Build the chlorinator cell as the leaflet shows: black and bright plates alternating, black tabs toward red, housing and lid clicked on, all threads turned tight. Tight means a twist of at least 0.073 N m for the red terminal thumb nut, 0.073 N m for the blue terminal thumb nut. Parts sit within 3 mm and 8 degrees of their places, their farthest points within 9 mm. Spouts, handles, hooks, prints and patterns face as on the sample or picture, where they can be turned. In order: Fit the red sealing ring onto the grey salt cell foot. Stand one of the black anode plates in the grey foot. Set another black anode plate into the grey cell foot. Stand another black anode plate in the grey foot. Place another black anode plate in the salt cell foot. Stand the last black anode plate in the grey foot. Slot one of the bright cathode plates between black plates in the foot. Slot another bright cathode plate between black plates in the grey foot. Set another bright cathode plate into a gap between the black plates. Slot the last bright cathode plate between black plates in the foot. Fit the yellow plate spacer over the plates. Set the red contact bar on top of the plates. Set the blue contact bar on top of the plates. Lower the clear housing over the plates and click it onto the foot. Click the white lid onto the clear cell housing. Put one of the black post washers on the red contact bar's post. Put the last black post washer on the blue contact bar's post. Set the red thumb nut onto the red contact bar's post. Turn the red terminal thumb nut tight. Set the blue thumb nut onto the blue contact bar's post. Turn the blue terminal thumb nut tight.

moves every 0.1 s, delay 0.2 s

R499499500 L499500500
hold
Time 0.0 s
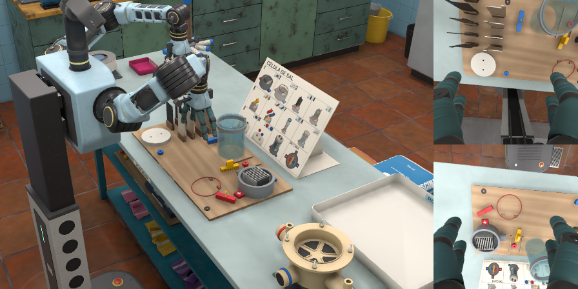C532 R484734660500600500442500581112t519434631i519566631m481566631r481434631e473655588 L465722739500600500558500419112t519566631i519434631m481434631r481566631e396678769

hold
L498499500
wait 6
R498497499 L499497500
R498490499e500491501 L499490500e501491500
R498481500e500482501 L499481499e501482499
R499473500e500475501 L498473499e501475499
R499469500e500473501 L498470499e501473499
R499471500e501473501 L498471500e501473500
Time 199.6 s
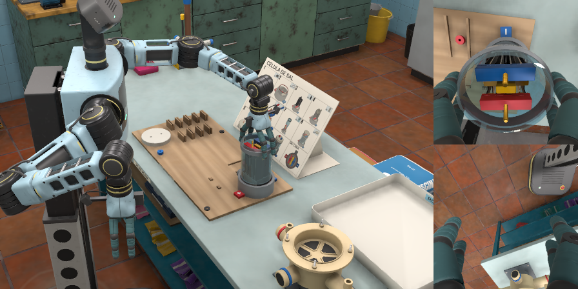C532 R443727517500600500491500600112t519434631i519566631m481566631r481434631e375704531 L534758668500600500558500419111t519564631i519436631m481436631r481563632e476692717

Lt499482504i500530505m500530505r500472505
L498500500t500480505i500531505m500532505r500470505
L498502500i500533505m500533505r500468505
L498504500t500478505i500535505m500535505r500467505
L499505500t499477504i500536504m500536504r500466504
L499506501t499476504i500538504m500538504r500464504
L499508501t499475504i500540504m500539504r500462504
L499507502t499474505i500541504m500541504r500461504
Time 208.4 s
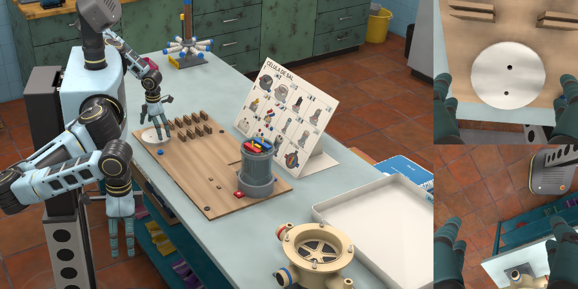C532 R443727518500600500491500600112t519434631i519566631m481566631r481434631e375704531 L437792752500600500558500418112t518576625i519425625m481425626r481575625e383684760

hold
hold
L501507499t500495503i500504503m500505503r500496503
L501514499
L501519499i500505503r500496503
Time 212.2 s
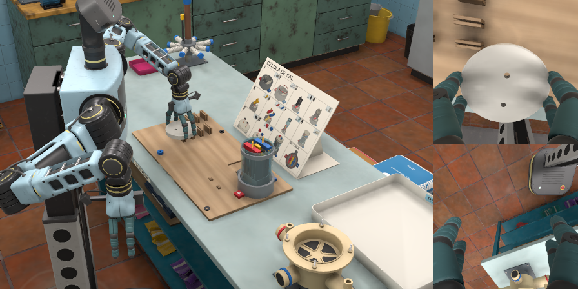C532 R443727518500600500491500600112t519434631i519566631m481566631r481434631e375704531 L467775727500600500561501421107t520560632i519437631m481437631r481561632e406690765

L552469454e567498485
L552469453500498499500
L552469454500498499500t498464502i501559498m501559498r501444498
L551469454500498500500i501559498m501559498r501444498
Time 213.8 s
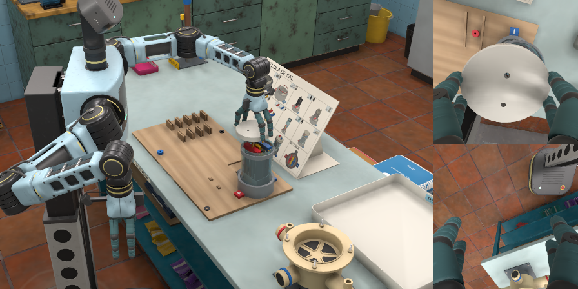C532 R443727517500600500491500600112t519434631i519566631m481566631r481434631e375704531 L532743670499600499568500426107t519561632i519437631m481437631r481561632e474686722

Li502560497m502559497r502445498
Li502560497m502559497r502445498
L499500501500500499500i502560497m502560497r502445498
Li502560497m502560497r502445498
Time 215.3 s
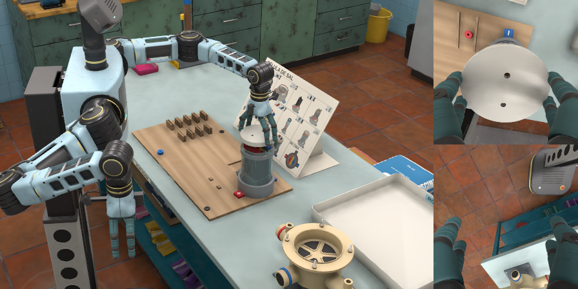C532 R443727517500600500491500600112t519434631i519566631m481566631r481434631e375704531 L534745668500600500568500427107t519561632i519437631m481437631r481561632e475687718

Li502560497m503560497r503445498
L499500500499500501500i503560497m503560497r503445498
L500502499499500502500i503560497m503560497r503445498
L500505499i503560497m503560497r503445498
L500506500i503560497m503560497r503445498
L499506501i503560497m503560497r503445498
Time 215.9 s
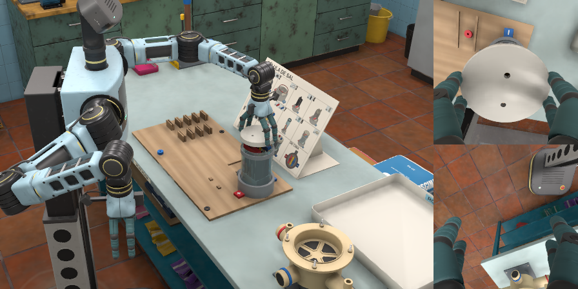C532 R443727517500600500491500600112t519434631i519566631m481566631r481434631e375704531 L535746668499600499568500427107t519561632i519437631m481437631r481561632e476688717

L499506501i503560497m503560497r503445498
L499506501i503560497m503560497r503445498
L499506501i503560497m503560497r503445498
L499506501i503560497m503560497r503445498
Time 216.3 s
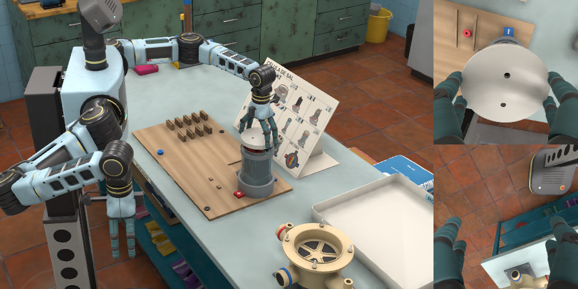C532 R443727517500600500491500600112t519434631i519566631m481566631r481434631e375704531 L535748668498600499568500427107t519561632i519437631m481437631r481561632e476689716

L498506501i503560497m503560497r503445498
L498506501i503560497m503560497r503445498
L498506502i503560497m503560497r503445498
L499506502i503560497m503560497r503445498
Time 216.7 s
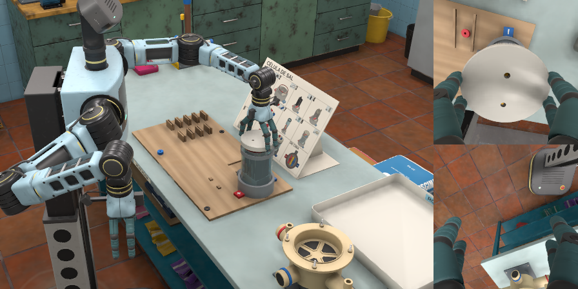C532 R443727517500600500491500600112t519434631i519566631m481566631r481434631e375704531 L535750668498600499568500427107t519561632i519437631m481437631r481561632e476690716

L499506501i503560497m503560497r503445498
L499506501i503560497m503560497r503445498
L499506501i503560497m503560497r503446498
L499506501t498464502i503560497m503560497r503446498
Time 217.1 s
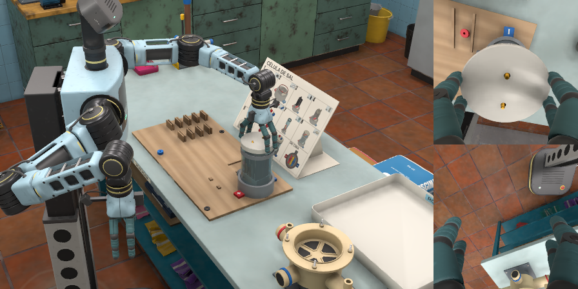C532 R443727517500600500491500600112t519434631i519566631m481566631r481434631e375704531 L535753668498600499568500427107t519561632i519437631m481437631r481561632e476691716

L499506501i503560497m503560497r503446498
L498506501i503560497m503560497r503446498
L499505501i503561497m503560497r503446498
L499506501i503560497m503560497r503446498
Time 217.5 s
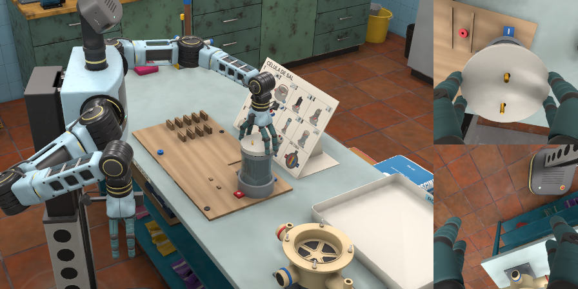C532 R443727517500600500491500600112t519434631i519566631m481566631r481434631e375704531 L535755668499600499568500427107t519561632i519437631m481437631r481561632e476692716

L499507501i503560497m503560497r503446498
L499509501i503560497m503560497r503446498
L499510502i503560497m503561497r503446498
L499511502i503561497m503561497r503446498
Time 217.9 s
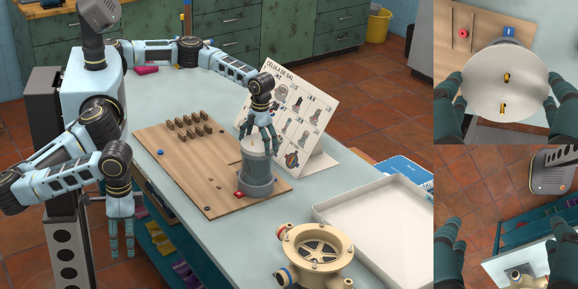C532 R443727517500600500491500600112t519434631i519566631m481566631r481434631e375704531 L535755668499600499568500427107t519561632i519437631m481437631r481561632e476692716

L499512502t500463502i500559498m500559498r500443497
L499513501
L499512502
hold
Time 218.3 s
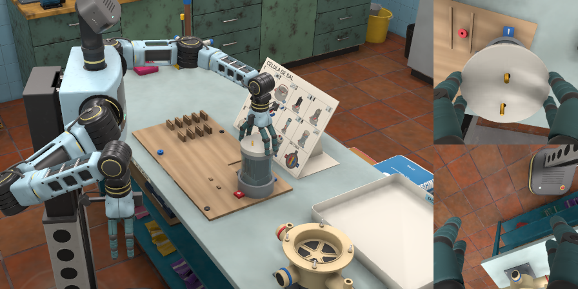C532 R442727517500600500491500600112t519434631i519566631m481566631r481434631e375704531 L535755667499600499568500427107t519561632i519437631m481437631r481561632e476692716

hold
L501501502500500500500
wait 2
L501501502
L500500501
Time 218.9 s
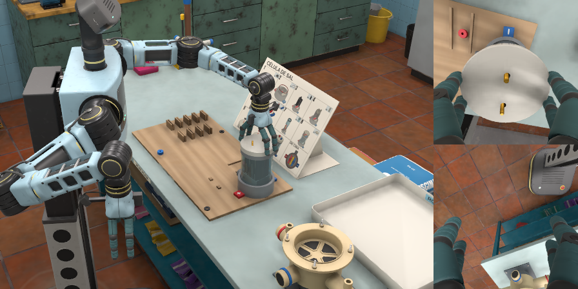C532 R443727517500600500491500600112t519434631i519566631m481566631r481434631e375704531 L535755667499600499568500427107t520560632i519437631m481437631r481561632e476692715

hold
hold
hold
hold
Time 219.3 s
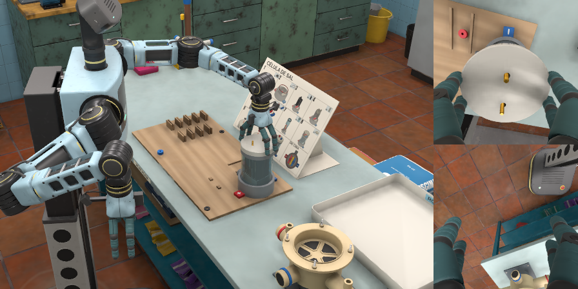C532 R443727517500600500491500600112t519434631i519566631m481566631r481434631e375704531 L535755668499600499568500427107t520560632i519437631m481437631r481561632e476692716

L499499501
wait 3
L499500501t499476503i500539503m500539503r500462502
Lt500495501i500509502m500509502r500491502
Lt500502500i500498500m500498500r500502500
Lt500503501i500497500m500497500r500503500
Lt500507498i500494498m500494498r500506498
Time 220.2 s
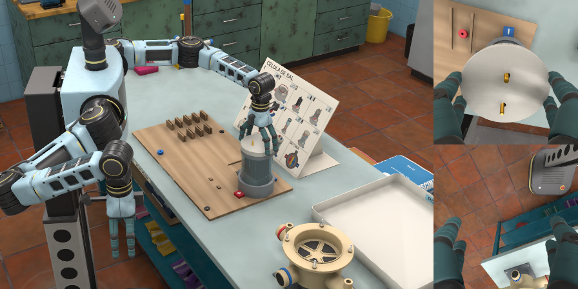C532 R443727517500600500491500600112t519434631i519566631m481566631r481434631e375704531 L535755668499600499568500427111t520562631i519435631m481435631r481562631e476692716

Lt499513494i500489494m500489494r500512494
Lt499510495i500491495r500510495
Li500495497m500495497
hold
hold
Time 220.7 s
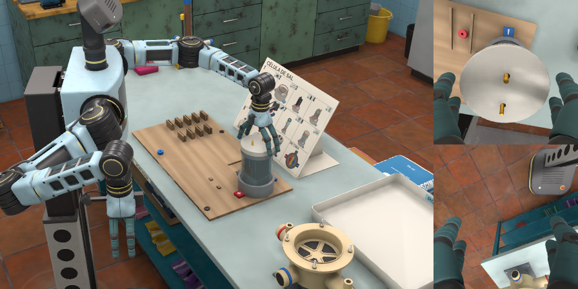C532 R443727517500600500491500600112t519434631i519566631m481566631r481434631e375704531 L535755668499600499568500427112t519574627i519426627m481426627r481572628e476692716

L499499501
L498498501499500501500
L498493502
L498481502
L498471502
L499468501
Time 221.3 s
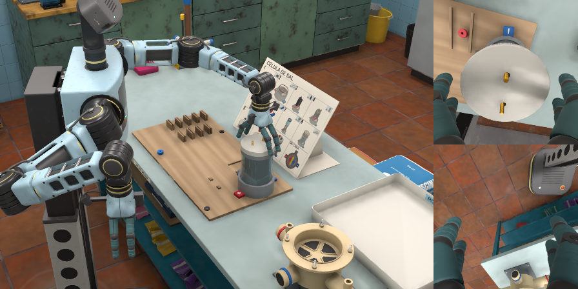C532 R443727517500600500491500600112t519434631i519566631m481566631r481434631e375704531 L535755668498600499568500427112t519575626i519425626m481425626r481574626e476692716

L499473501
hold
L499491501
hold
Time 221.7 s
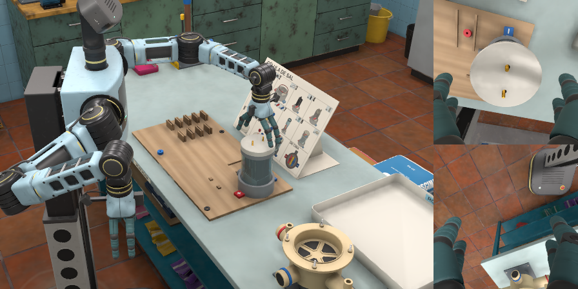C532 R443727517500600500491500600112t519434631i519566631m481566631r481434631e375704531 L535747668498600499568500427112t519575626i519425626m481425626r481574626e476688717

hold
hold
hold
Lt500499500i500501501m500501501r500499500
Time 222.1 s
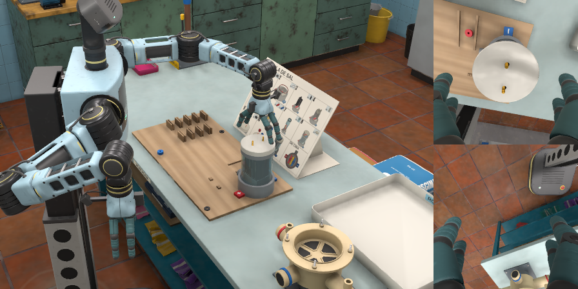C532 R443727517500600500491500600112t519434631i519566631m481566631r481434631e375704531 L535744668498600499568500427112t519575626i519425626m481425626r481574626e476687716

Lt500497502i500503502m500504502r500497502
Lt500494504i500506504m500506504r500494504
Lt500493504i500508504m500508504r500493504
Lt500494503r500494503
Li500504502m500504502
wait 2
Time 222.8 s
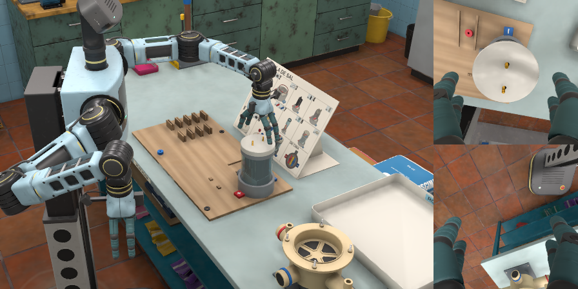C532 R443727517500600500491500600112t519434631i519566631m481566631r481434631e375704531 L535744668498600499568500427112t519568631i519432630m481432630r481568630e476687716

L491500495500493499500t500498500i500503500m500503500r500496500
L483501489500486499500t500488500i500512500m500513500r500487500
L471502479500475499500i500512500r500487500
L460502470500465500500t500489500i500512500m500512500r500488500
L451503462500457500500t500489500i500511500m500511500r500488500
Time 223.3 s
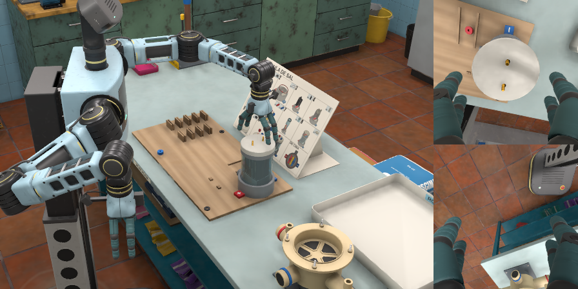C532 R443727517500600500491500600112t519434631i519566631m481566631r481434631e375704531 L533744666499600499572500431109t519563631i519437631m481438631r481562631e476687717

L445505458500451500500t500489498i500511498m500512496r500488495
L446514458500448500500t500489493i500511493m500512492r500488490
L450526462500446501500t500487486i500513487m500515485r500483483
L459542469500446501500t500485483i500516483m500515484r500485484
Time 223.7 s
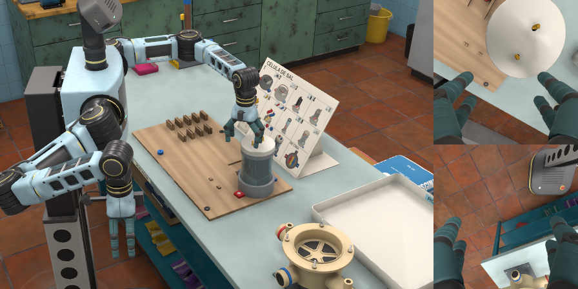C532 R443727517500600500491500600112t519434631i519566631m481566631r481434631e375704531 L520745656500600499594499466079t519547631i519452631m481453631r481547630e475687719

L468556477500446501500t500487486i500514485m500512486r500488487
L475564482500446501500t500491490i500510489m500509490r500491492
L478569485500446500500t500497497i500508494m500507495r500497497
L478570485500446500500t500497498i500502498m500503498r500497498
